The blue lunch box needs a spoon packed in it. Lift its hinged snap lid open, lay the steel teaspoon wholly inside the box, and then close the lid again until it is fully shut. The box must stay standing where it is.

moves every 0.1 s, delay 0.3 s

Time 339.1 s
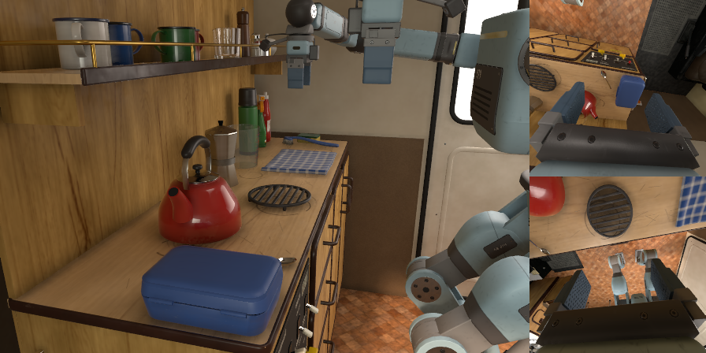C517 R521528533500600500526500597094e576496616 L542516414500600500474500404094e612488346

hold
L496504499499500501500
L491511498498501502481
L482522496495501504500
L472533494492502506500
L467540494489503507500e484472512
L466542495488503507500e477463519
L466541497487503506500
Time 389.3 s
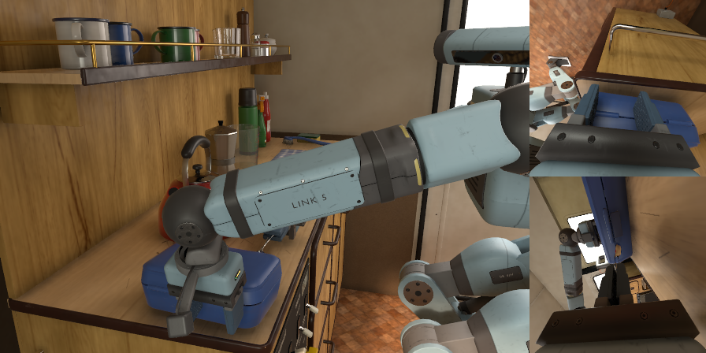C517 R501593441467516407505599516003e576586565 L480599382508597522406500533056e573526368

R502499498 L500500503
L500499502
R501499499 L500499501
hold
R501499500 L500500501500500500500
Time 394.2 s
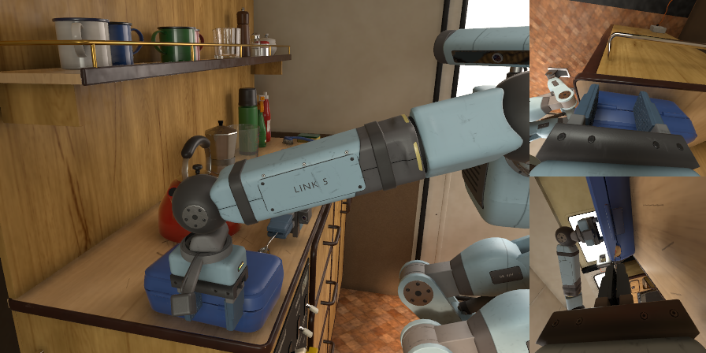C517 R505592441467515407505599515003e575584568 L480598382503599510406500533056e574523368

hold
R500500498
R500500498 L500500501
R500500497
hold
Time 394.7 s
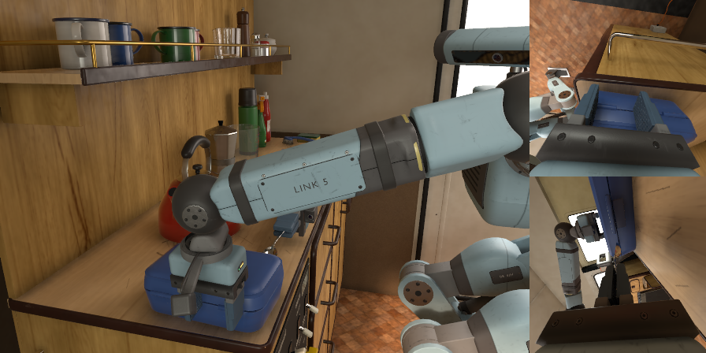C517 R507591440468516407505599515003e575583568 L480598382503599510406500533056e574523368

R500500497 L501500502
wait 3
R500501497
R500502497
hold
hold
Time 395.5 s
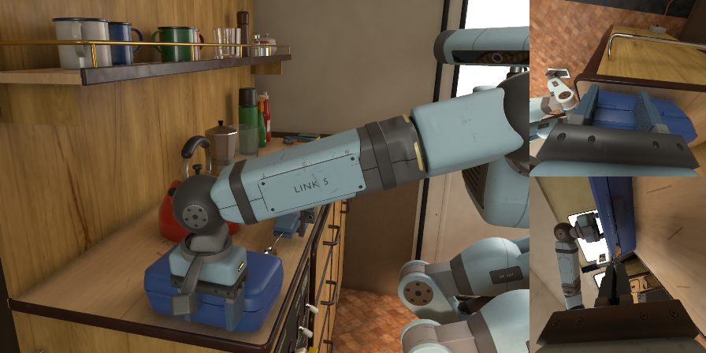C517 R507591440467516407505599515003e575583568 L480598382503599510406500533055e574523368

hold
R499502497
hold
R500503497
hold
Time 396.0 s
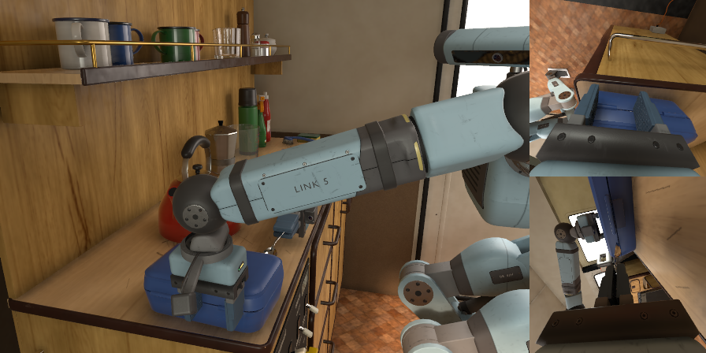C517 R507591440468515407505599514003e575584568 L480598382503599510406500533055e574523368

hold
hold
R499503497
hold
R500504497
hold
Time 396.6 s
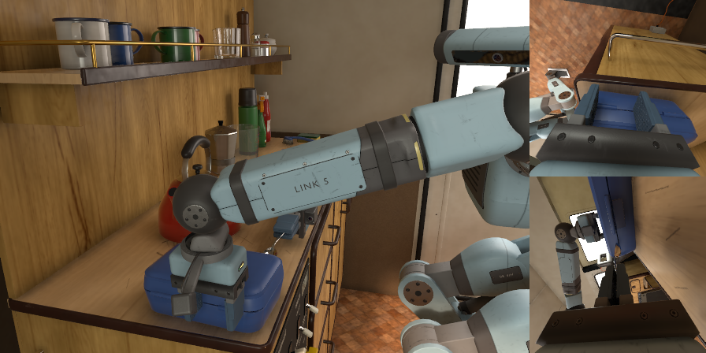C517 R507592440467514407505599514003e575585568 L480598382503599510406500533055e574523368

hold
R499502496
hold
hold
R499503496
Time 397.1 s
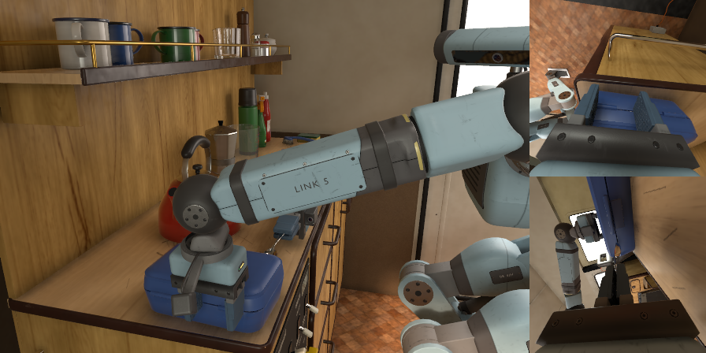C517 R507592440467514407505599514003e575585568 L480598382503599510406500533055e574523368

R499504496
hold
R500504496
hold
hold
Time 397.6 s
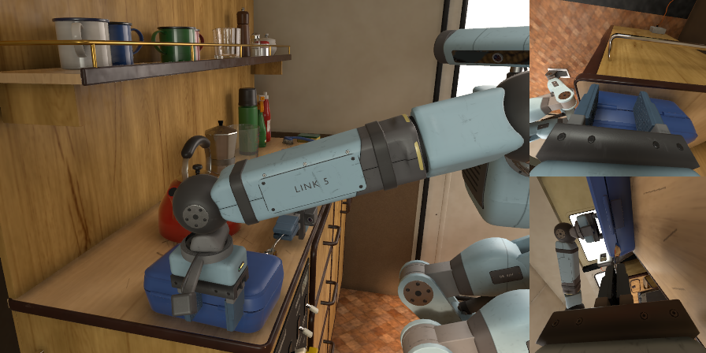C517 R507592440468514406505599513003e576586568 L480598381503600510406500533055e574523368

R499504496
R499505496
hold
R499505496
hold
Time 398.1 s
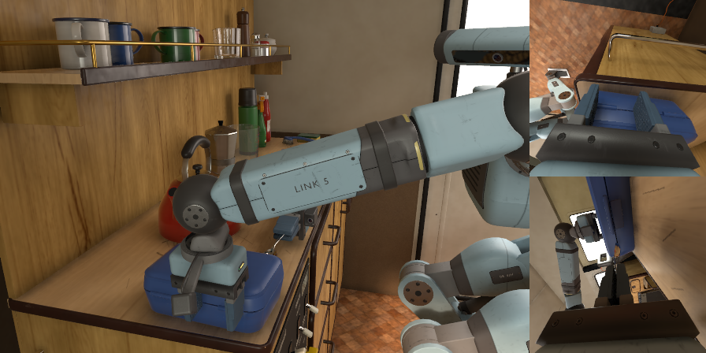C517 R507593440467514406504599513003e576587567 L480598381503600509406500533055e574523368

hold
hold
R501500498
L500500502
R501500499
R501499500 L499500500
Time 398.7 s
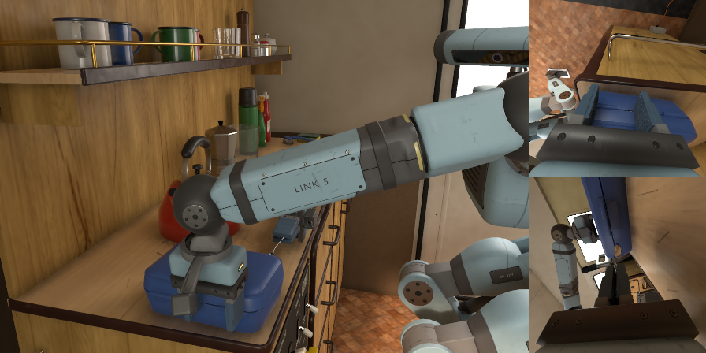C517 R507594440467516407505599515003e576585567 L480598382503599510406500533055e574523368

R501496501
R500494501
R500493500
R500494500
R498496501
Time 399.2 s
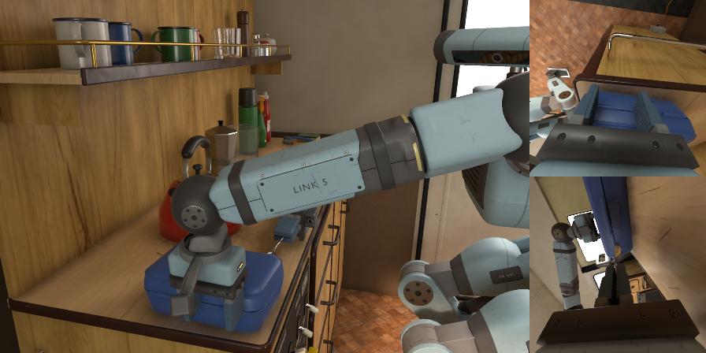C517 R507593440468516407505599515003e575584568 L480598382503599510406500533056e574523368

R496499502
R494500502
R493500502
R493500503
R494500503
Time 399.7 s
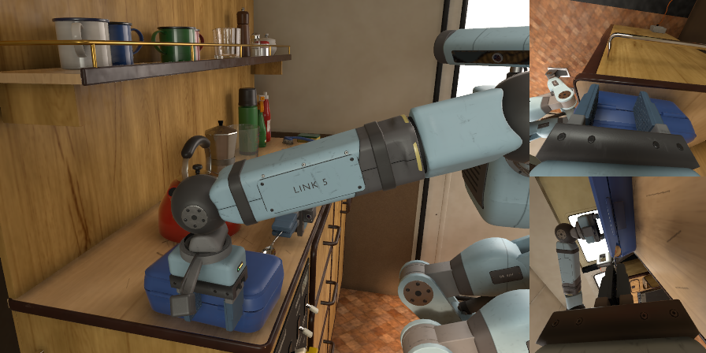C517 R505591441468516407505599515003e575584568 L480598382503599510406500533056e574523368

R495500502
R496500501
hold
hold
hold
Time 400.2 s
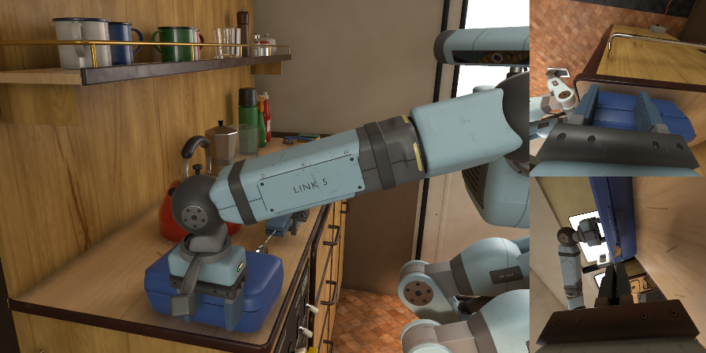C517 R502591442468516407505599515003e576585566 L480598382503599510406500533056e574523368

hold
R499501501
R498502501
R497502501
R496501501
R495500502
R494500502
R494500502
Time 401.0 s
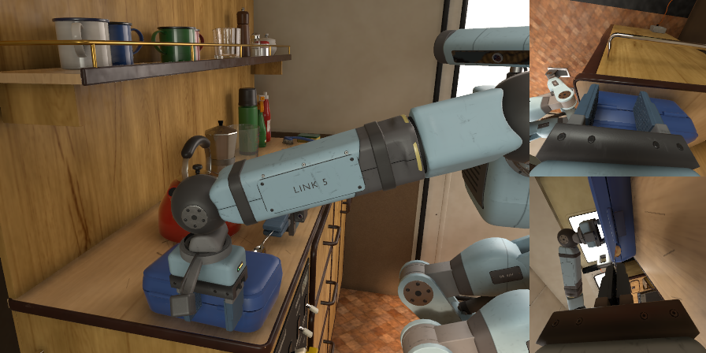C517 R501591442468516407505599515003e576586565 L480598382503599510406500533056e574523368

hold
R498500499
R499500498 L501500501
R499500497 L501500502
L501500503
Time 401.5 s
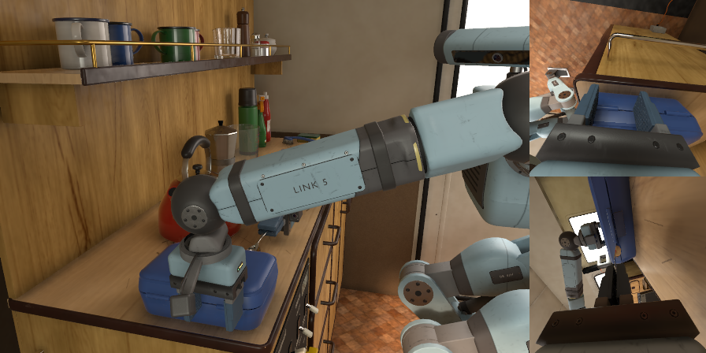C517 R499592443468516407505599515003e577587564 L480598381503599510406500533056e574523368

R499500497
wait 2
R500500497
R501500498 L500500502
R502500499499501499500 L500500501
R502500500498501497500e498496503 L499500500
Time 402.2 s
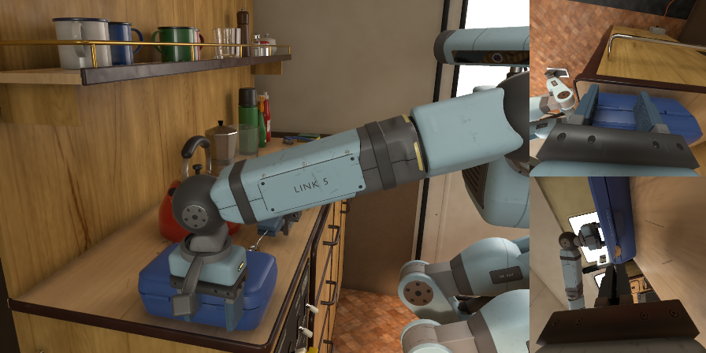C517 R499591443468516407505599515003e577586564 L480598381503599510405500532056e574523368

R502499500496502491500 L497500500
R501499500494503485500 L495500501
R500500500492503482500 L495500502
R500500500491503480500 L495500502
R500500500491503480500 L495500501
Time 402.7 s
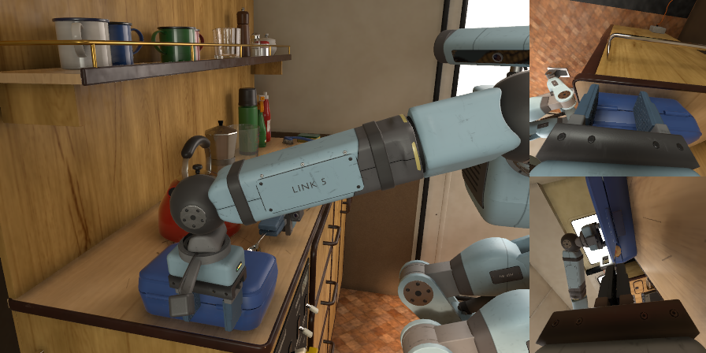C517 R500591443467515407515598510003e576584566 L479598382503599510406500533056e572523369

R500500501492504481500 L496500501
R500500501493503484500
R500499500495502488500
R499500500497501494500
hold
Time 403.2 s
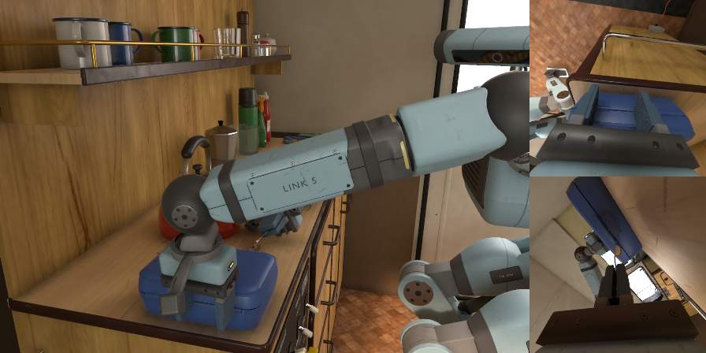C517 R500591443466513407550586493003e575584566 L476598382503599510406500533056e570523371

R500500500500500500500
hold
hold
hold
R498501501
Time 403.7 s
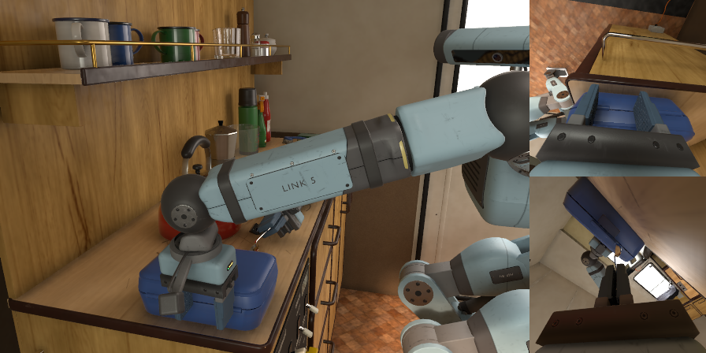C517 R499591443466512407557581490003e575584566 L476598382503599510406500533056e570523371

R497501501
R497501501
R497501501
hold
R499500499 L500500501
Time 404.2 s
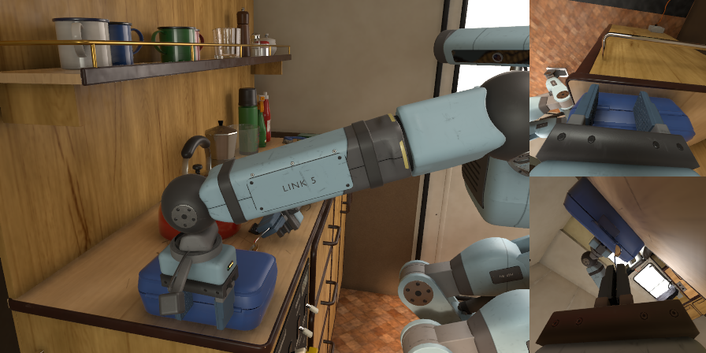C517 R499591443466512407557582490003e576584566 L476598382503599510406500533056e570523371

hold
R499500499 L501500502
R499500498 L501500503
L501500503
R500500497 L501500503
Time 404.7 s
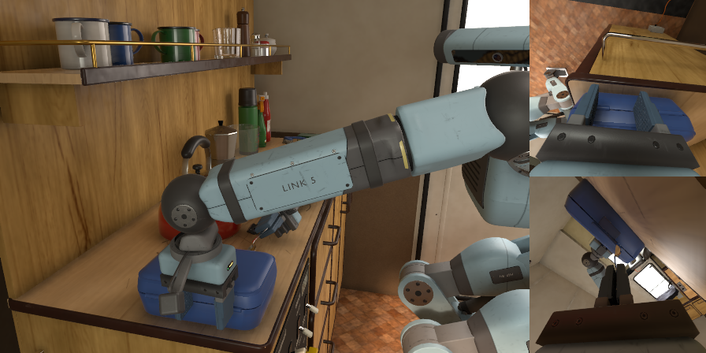C517 R498592444466512407557582490003e576584565 L476598382503599510406500533056e570523371

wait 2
R500500498
R500500500 L501500502
R501500503 L501500500
R501500506 L500500499
R501499507502500504500 L499500499
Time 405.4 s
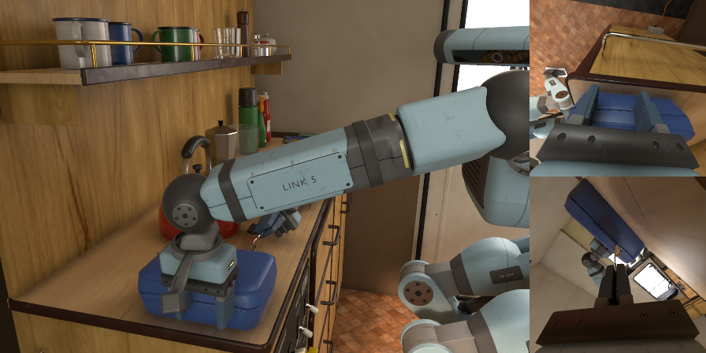C517 R498592444466512407557582490003e576584565 L476598383503599510405500532056e571523371

R499499505503499508500 L498500500500499500500
R498499503505498512500 L497500501
R497500501506497514500 L497500501500498500500
R497499501507497515500 L497500501500497500500
R497499501507497515500 L497500501
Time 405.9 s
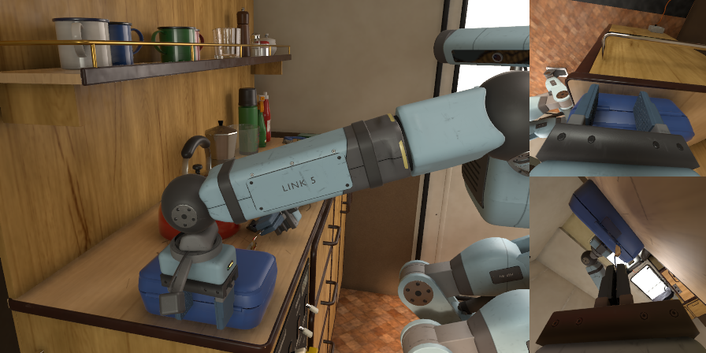C517 R498592446466513407550586493003e575585568 L476598383503599510405500532056e570523371

R497499501506497515500 L497500502500498500500
R497499501506497515500 L498500502500497500500
R497499502506498515500
R497499501506498514500 L499500501
R497500499504498509500 L499500502
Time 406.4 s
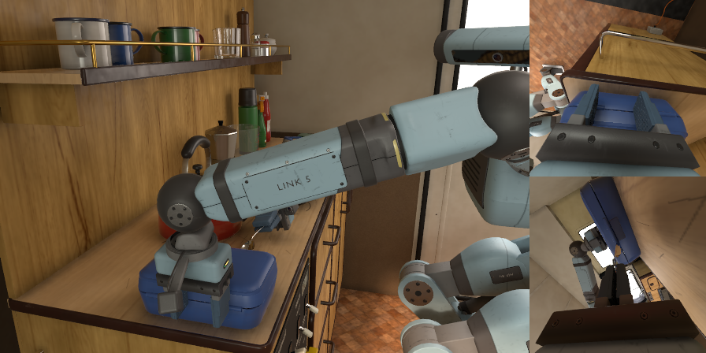C517 R496591447467514407523597507003e576586566 L474598383503599510404500528056e569523373

R498500497502499504500 L500500502
R499500496
R499499496
R499499496
hold
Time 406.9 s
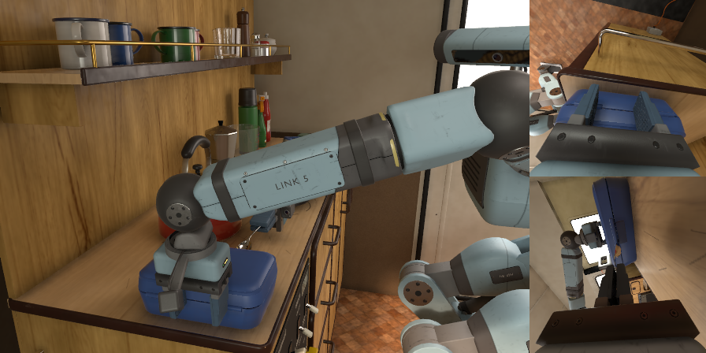C517 R495591447467516407505599515003e577586564 L474598384503599510404500527056e568523373

hold
L501500503
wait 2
R499500497
R499501497
hold
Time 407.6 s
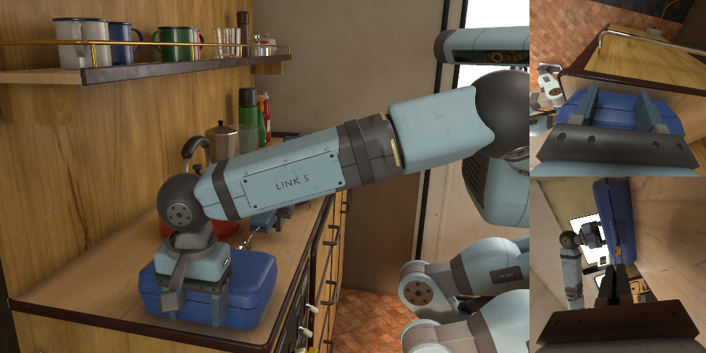C517 R495591446467516407505599515003e577586564 L474598384502599510404500526056e568523373

R500501497
hold
hold
R499501497
R499502497
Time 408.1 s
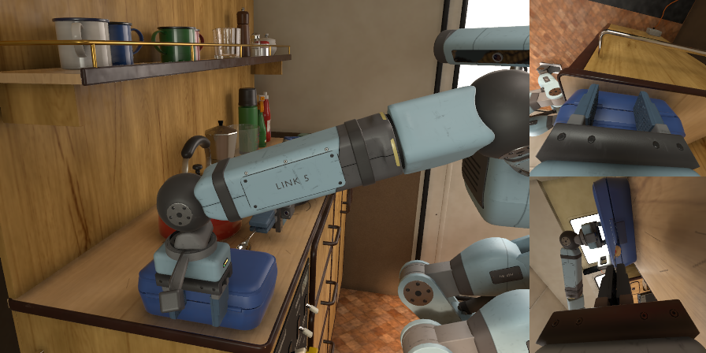C517 R495591446467516407505599515003e577586564 L474598384502599510404500526056e568523373

hold
R500502496
hold
hold
R500502497
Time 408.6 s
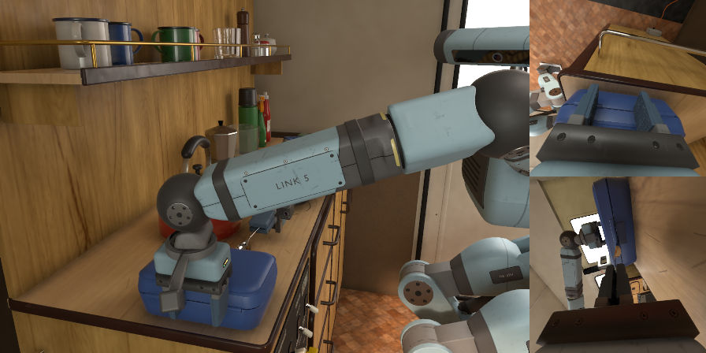C517 R494591446467515407505599514003e577587563 L474598384502599510403500526056e568523373

R500503497
hold
hold
R500502497
hold
hold
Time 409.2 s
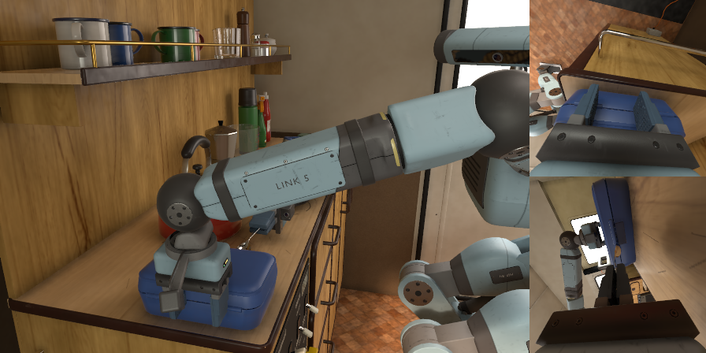C517 R494592446467515407505599514003e577587563 L474598384502599510404500526056e568523373

R500502497
hold
R500503497
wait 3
R500500501
R501500502
R502500504499500498500
R502500504498501496500
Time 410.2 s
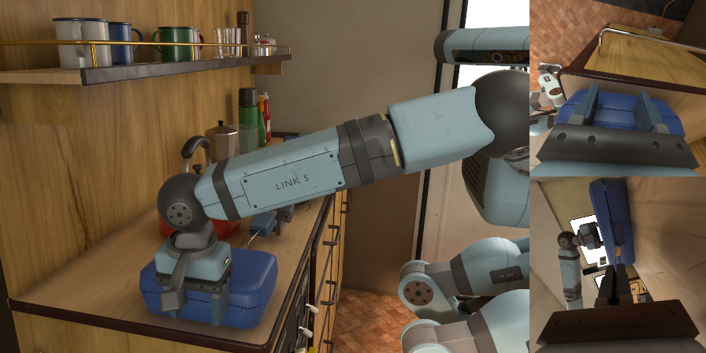C517 R494593445467516407505599515003e577587562 L474598384503599510404500527056e568523373

R502500502496502492500
R503499500494502487500
R504498499493502485500
R504498499493503484500
R504499499494503484500
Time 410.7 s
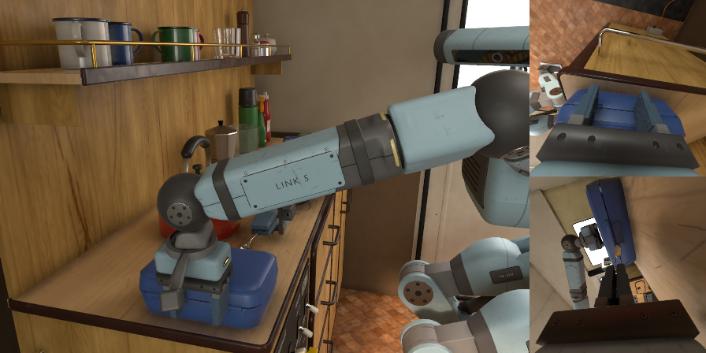C517 R496593447467514407518598509003e577587565 L474598384503599510404500527056e569523373

R503498499494503485500
R503498499493503485500
R503498499493503485500
R503499498495502489500 L500500501
R501499497497501493500
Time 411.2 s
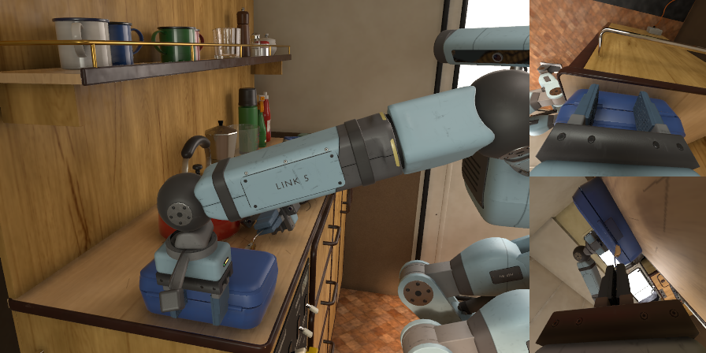C517 R498592446466513407547588495003e576586568 L474598384503599510404500527056e568523373

R500500497 L501500501
R500500495 L501500502
R499500494
R499500493
R499500493 L501500504
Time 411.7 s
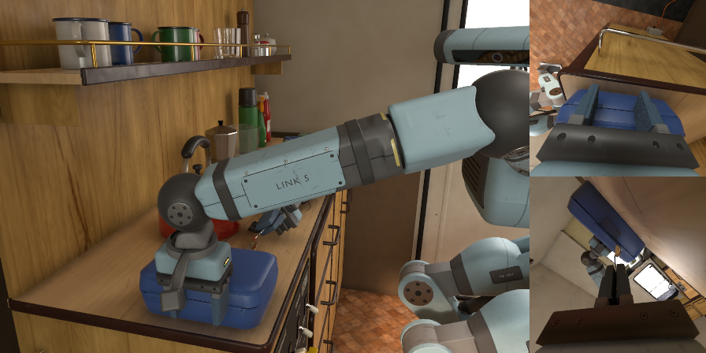C517 R498591446465513407557581490003e575585568 L474598384502599510404500527056e569523373

R499500493 L501500505
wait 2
R500500494 L501500505
R501500496 L501500504
R501500498 L501500503
R502500500 L500499501
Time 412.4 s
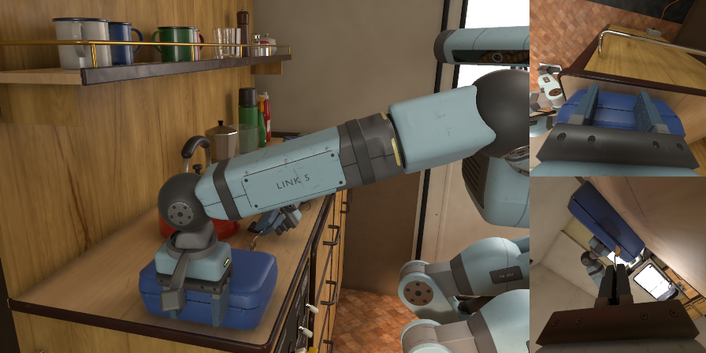C517 R498591445465513407557581490003e575585567 L474598384502600509404499526056e569523373

R504500500e498497504 L500499500
R505500499
R505500498500500500500
R505500498
R503500497
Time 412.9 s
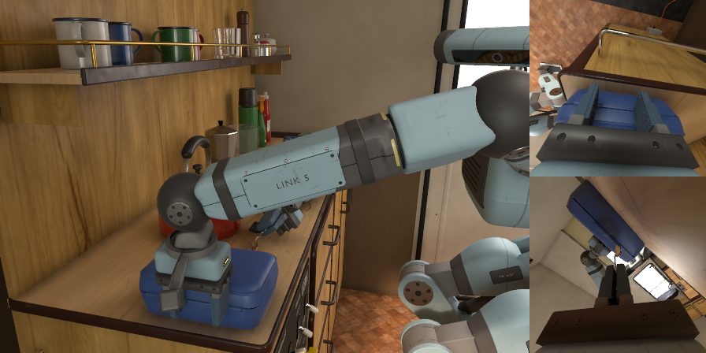C517 R499591445465513407557582490003e575584569 L474598384502599510404500527056e569523373

R500500496
R499500497
R498500498
R497500499
R497500500
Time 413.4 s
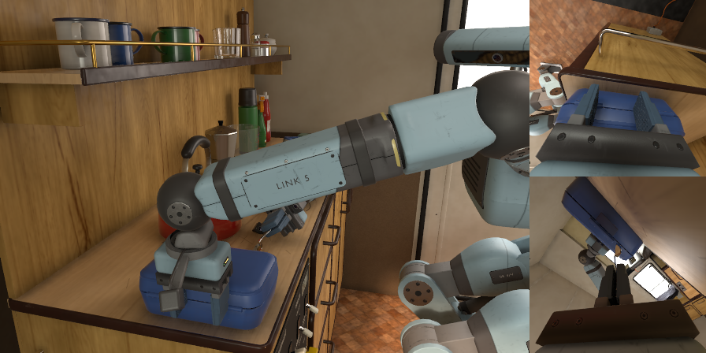C517 R501591444465513407557582490003e575583568 L474598384502599510404500527056e569523373

R497500501
R497500500
R498500499 L500500501
R499500498 L501500502
R499500497
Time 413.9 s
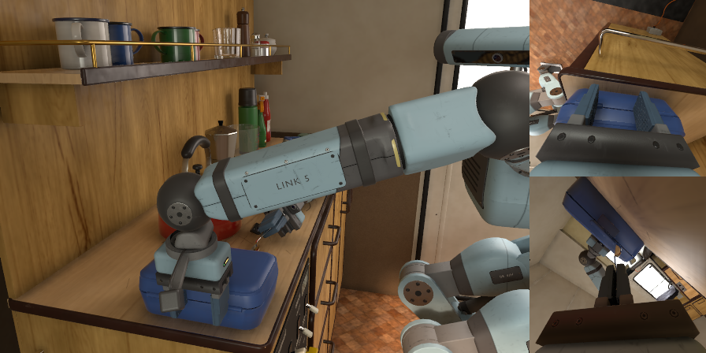C517 R499591443465513407557582490003e575584566 L474598384502599510404500527056e569523373

L501500503
hold
hold
R499500497499501498500
R500500498498501495500 L500500502
R500500499497502494500 L500500501
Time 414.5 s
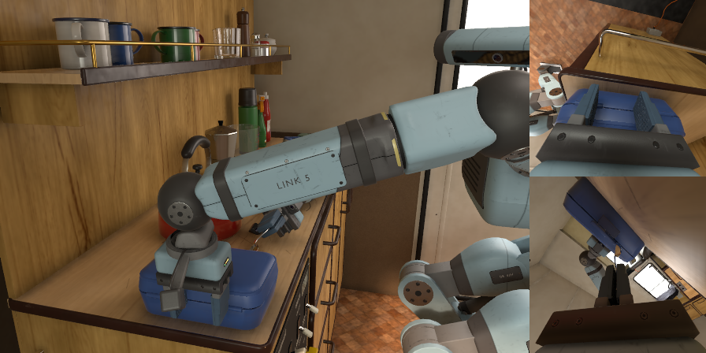C517 R499591443466513407557581490003e575584566 L474598384502599510404500527056e569523372

R500500500497502493500
R499500500498501495500
R499500501499500498500 L500500500
R499500500
R498500500
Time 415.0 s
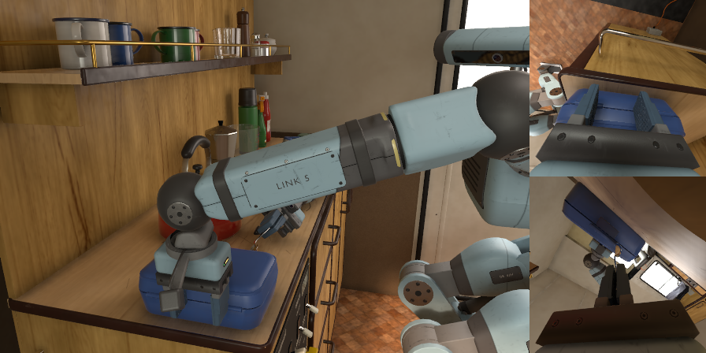C517 R499591444465512407565575485003e575583567 L474598384502599510404500527056e569523373

R499499499 L501500501
R499500498 L501500502
R499499497 L501500503
R499499496 L501500504
R499499495
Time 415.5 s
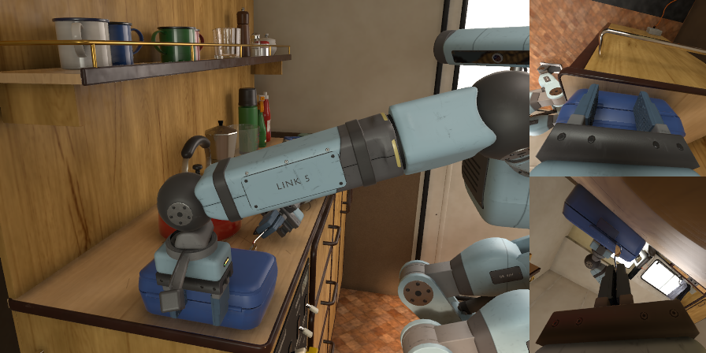C517 R498591444465512407565574485003e575584566 L474598384502599510404500527056e569523372

R499499494 L502500505
hold
R500499493 L502500506
hold
hold
R499500493500500504500
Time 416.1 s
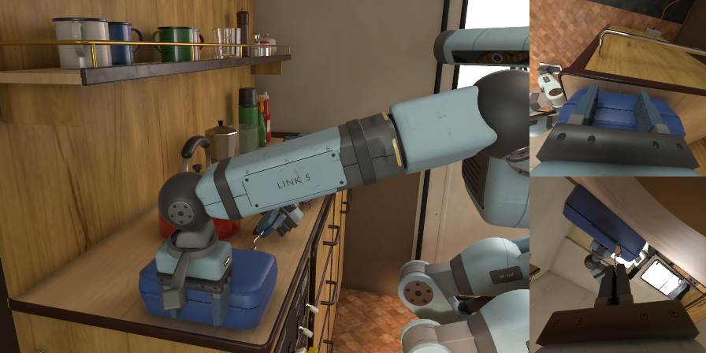C517 R498591444465513407566574486003e575583566 L474598384502600509403500526056e569523372

R499500493502499507500
R500499493503499508500
R500499493503499509500
R500500493503499510500
R500500493503499509500
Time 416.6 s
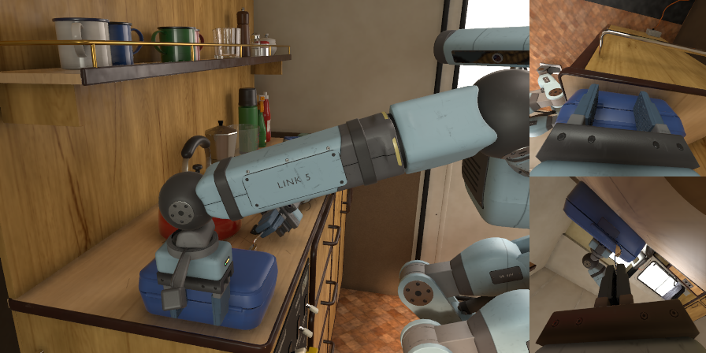C517 R498591444466513407560579489003e575583566 L474598384502600509403500526056e569523372

hold
R499499493
hold
hold
R500499493501500504500
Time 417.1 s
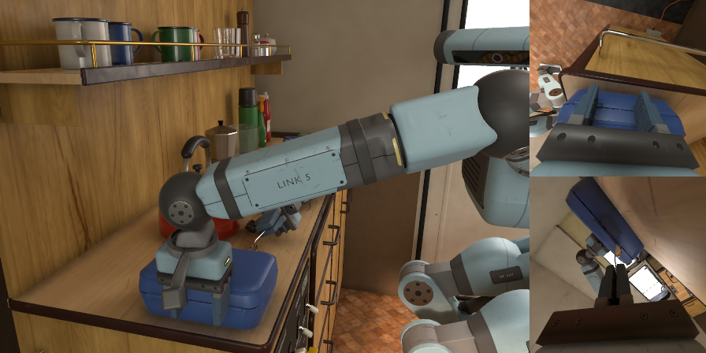C517 R498591444466514407551586494003e576584566 L474598384502600509404500526056e569523372

R500499493502499508500
R500500493503499509500
R500500493503499510500
R500499493503499510500
R499499493502499508500
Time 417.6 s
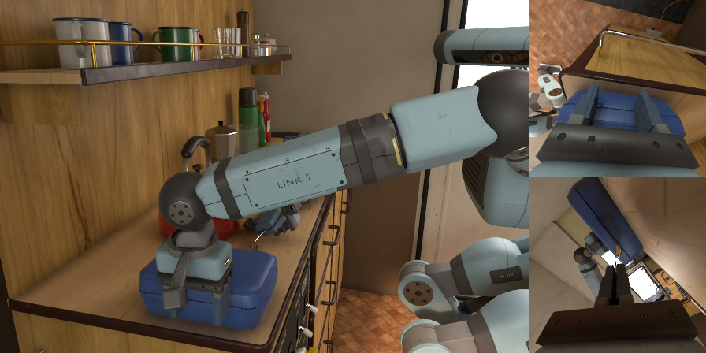C517 R498591444466514407544590498003e576584565 L474598384502600509404500526056e569523372

R499499493501499505500
hold
hold
R501499492500500504500
R501499492502500508500
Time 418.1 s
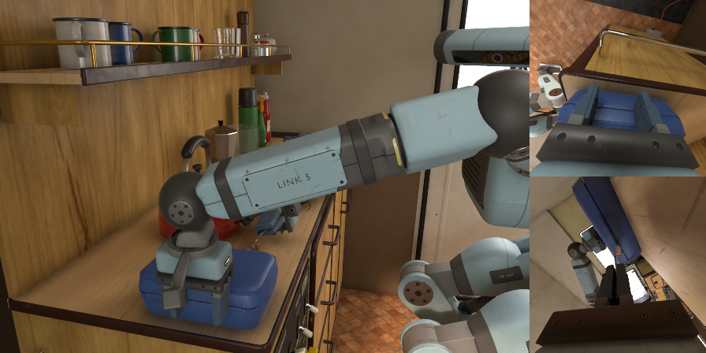C517 R498591444467514407534594503003e576585565 L474598384502600509404500526056e569523372

R500499492503499509500
R500499493503498510500
R500499493502499510500
R500499492502499508500
R500498492501499505500
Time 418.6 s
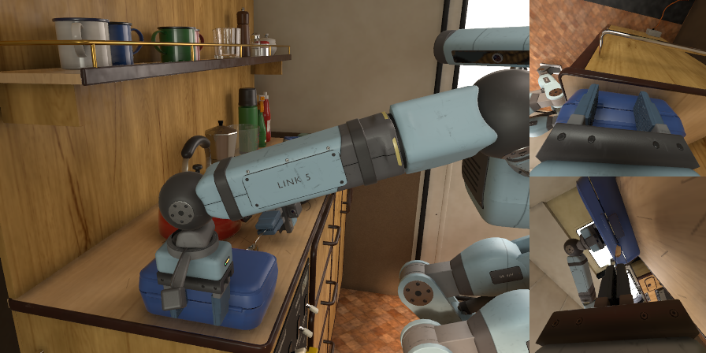C517 R498591444467515407522597508003e576585565 L474598384502600509404500526056e569523372

hold
hold
R501499492500500505500
R501499492501499508500
R500498493502499509500
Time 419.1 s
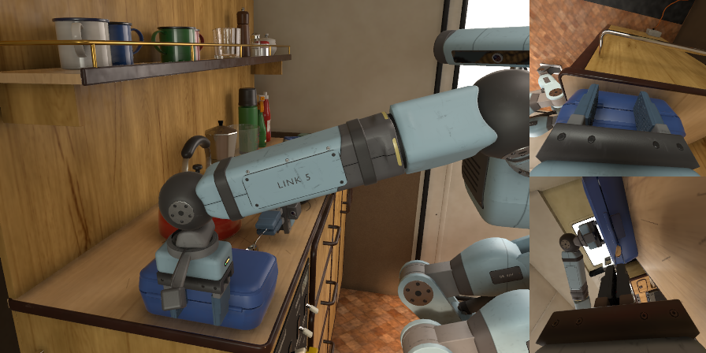C517 R498591444467516407516598511003e576585565 L474598384502600509404500526056e569523372

R500498493503499510500
R500498493503498510500
R501498492502498509500
R501498492
R501498492499500503500
